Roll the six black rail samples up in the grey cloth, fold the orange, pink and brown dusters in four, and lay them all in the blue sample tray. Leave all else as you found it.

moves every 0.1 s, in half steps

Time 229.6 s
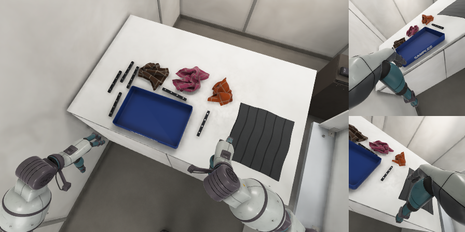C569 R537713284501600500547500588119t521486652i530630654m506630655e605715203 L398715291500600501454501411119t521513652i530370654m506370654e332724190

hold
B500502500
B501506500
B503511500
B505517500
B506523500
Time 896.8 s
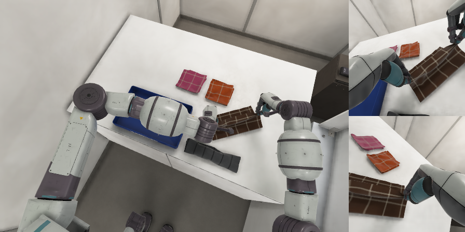C569 R600739345489599489501511599000t517549653i525562654m509556578e592695214 L540739333521598494496495400000t521452654i527436655m509444578e415667331

R500510512 L497510516
L499506508
R502500502500500500500 L502500502500498500500
R502500500
L500500500
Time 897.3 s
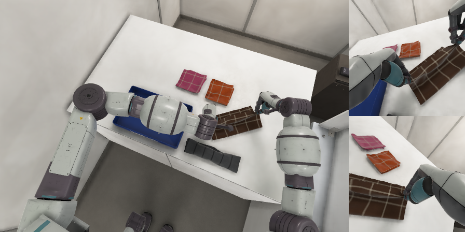C569 R600740347488599488500512599000t517549653i525562654m509556578e591695217 L540740335521598493497494400000t521452654i527436655m509444578e415667331

hold
hold
hold
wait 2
R499502504 L500502502
R499506506498498502500 L499506506498500500500
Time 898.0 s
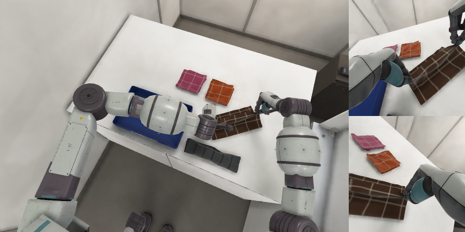C569 R600740347488599488500512599000t517549653i525562654m509556578e591695217 L539740335521598493497494400000t521452654i527436655m509444578e415667331

R498510512497496504500 L498512512
R497514514495496503500 L497514516496498499500
R495516515495496503500 L497514518
R497516514495496503500 L497512518496496501500
R499514514498496502500 L497514516
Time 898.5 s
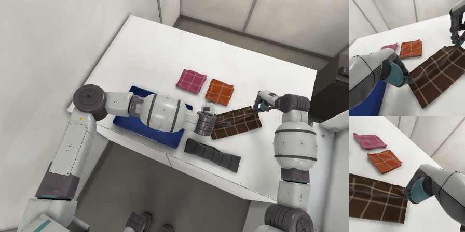C569 R599744350486598484496515599000t517549653i525562654m509556578e587695223 L539744339521597491499491400000t521452654i527436655m509444578e414669331

R499514516498496502500 L497514516496498499500
R497514514498496502500 L497516516
R495516515498498502500 L497516516498498500500e500502500
R497516514 L497516514498498500500
R498516512 L498514512
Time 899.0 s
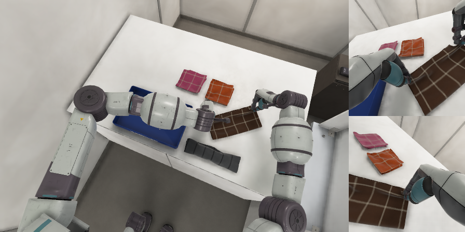C569 R599747354484597482493517598000t517550653i525562654m509556578e583695229 L538748343521597489500488401000t521452654i527436655m509444578e413671331

R500516510500498500500 L496518511498500500500
R498518510 L498518512498500500500
R499518508 L498518512
R499520506 L499518508
R502516502 L500516502
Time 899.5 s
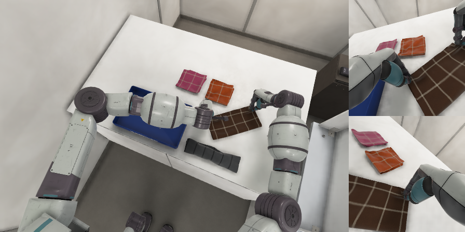C569 R598752356484597482492517598000t517550653i525562654m509556578e581697232 L537752345521597487501487401000t521452654i527436655m509444578e413674331

R500512502 L500512500
R500506500 L500508500
hold
L500500500
hold
hold
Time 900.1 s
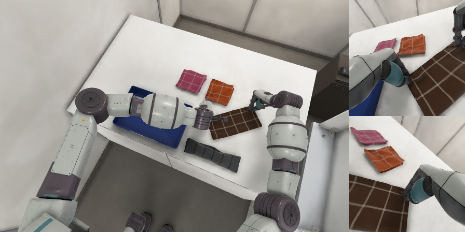C569 R598754356484597482493517598000t517550653i525562654m509556578e580697233 L538754345521597487501487401000t521452654i527436655m509444578e413675331

hold
Rt505510497i501491497m500500501 Lt501486496i500512496m500500501
Rt505500499i500503500m500499506 Lt501497498i498499499m500501506
Rt505488500i498517501m500501509 Lt501510499i497486500m500502512
Rt504484501i497522502m500499512 Lt501515499i497478501m500500510
Rt504484500i497525500m500499509 Lt502517499i498481499m500499508
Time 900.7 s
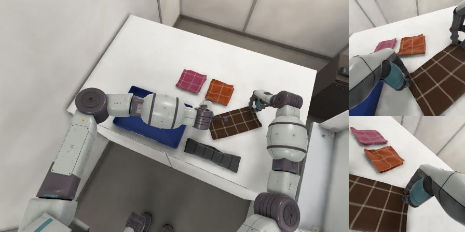C569 R598754356484597482493517598009t521538653i523578656m509555589e580697233 L538754345521597487501487401009t521462653i523420656m509445589e413675331

Rt501491500i499510499 Lt500509500i499491500m500500503
Rt500497500 Lm500500502
Ri500497499 Li500501500m500501502
hold
Rt500501500
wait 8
R500494500500502502500 L500494500500502500500
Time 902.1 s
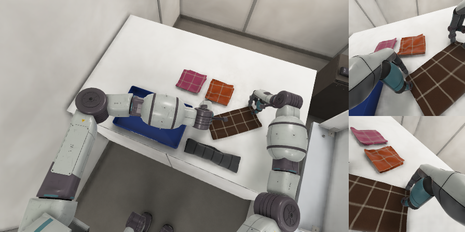C569 R598754356484597482493517598016t521532653i523584655m509554592e580697233 L538754345521597487500487401017t521468653i523416655m509446593e413675331

R498486500502504502500 L502486500
R498476500504506503500 L502476502502504498500e493480503
R498470498504506501500 L502470500505506497500
R498468498504508503500 L502466500505508497500
R496466499506508503500e518490481 L502466500505508497500
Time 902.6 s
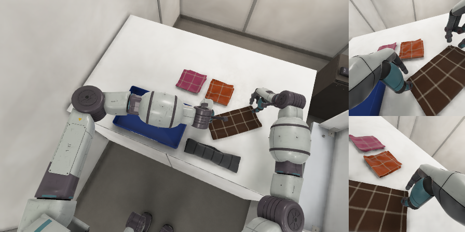C569 R598748356482597485497515599016t521532653i523584655m509554592e583697230 L538748345522597489496489401017t521468653i523416655m509446593e411671332

R498468500506508503500 L501468504504508499500
R500468500506508503500 L502470502504506499500
R498474500504506503500 L502474500504506499500
R500480500 L502480500502504498500
R500488502502502500500
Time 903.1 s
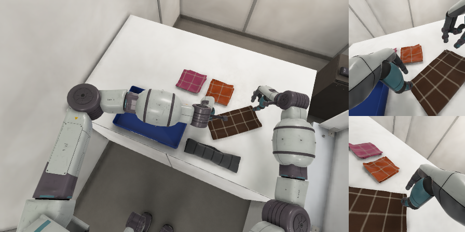C569 R597740356479597490503511599016t521532653i523584655m509554592e586695226 L539740346523597491490493401017t521468653i523416655m509446593e409668332

R500496502
hold
L500500500
R498500498t500498500i500502500 L500498500500502498500t500502500i500498500
R496498491502506502500t500494500i499505500 L506498503500506498500t500505500i499495500
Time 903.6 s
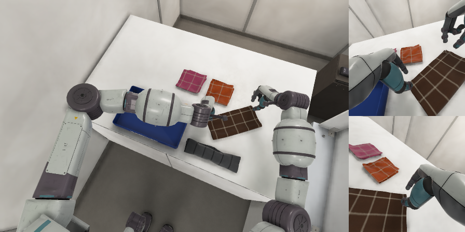C569 R597740356479597491503510599016t521532653i523584655m509554592e586695226 L539740346524597491490493401017t521468653i523416655m509446593e409668332

R490498480503514505500t500493500i499506500 L515498507501512496500t500506500i499494500e500496500
R483498468507522507500t500495500 L525496509501518494500e500496500
R479498458509528508500 L532494512502524490500
R474496453509532508500 L534496512502526490500
R472494452508532510500 L536496517502528490500
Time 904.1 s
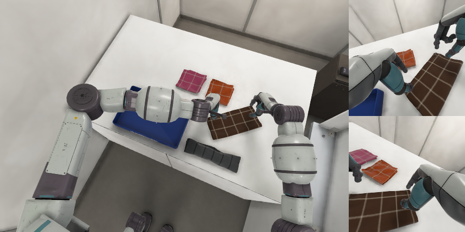C569 R592739347473596502526505597026t521526653i522590655m509554593e593700210 L546739349527595487471496404025t521474653i522410655m509446593e408669332

R472496456508532510500 L536494515500528490500
R475498457506532509500 L534496514500528490500
R475502461507532507500 L532500512499530492500e506506499
R476502463507532505500 L531504510501530492500e508502499
R478506467505532505500e510508457 L529504507501532494500
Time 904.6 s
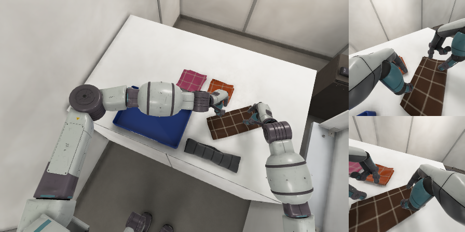C569 R585739338471594518552500585026t521526653i522590655m509554593e597705193 L555739351529594481447499415026t521474653i522410655m509446593e410670332

R481506470503534505500 L527506507499532494500
R480506474501534504500 L527506507499532496500
R480510476502534502500 L526510505499532496500
R482512478502532500500 L524510502499534496500
R483512481500534500500 L524510502499534496500
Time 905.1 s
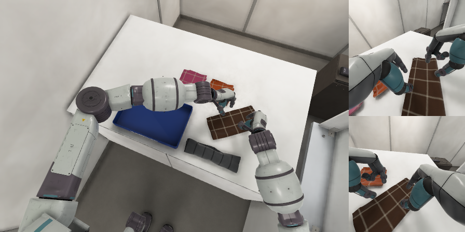C569 R581741332475593527573500568026t521526653i522590655m509554593e597708186 L560741352525593473427500432026t521474653i522410655m509446593e415673331

R485512483500534502500 L522510502500534498500e530524491
R484512485500534500500 L522512500500534500500e537528488
R486514485498534500500 L522512500500534500500e539530487
R484514487498534500500 L523514498500534500500e543534486
R484514487498534500500 L522512500500534498500e548536482
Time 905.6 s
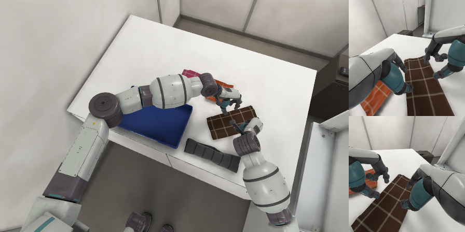C569 R578744328485592535592500540026t521526653i522590655m509554593e594714188 L566744352515593467409500459026t521474653i522410655m509446593e424680328

R484514487498532500500 L523512498500534500500e553532477
R488512490498528500500 L518512499500528500500e551524479
R491510492498520500500 L513508498500520500500
R494506497498510500500 L506504499500510500500
hold
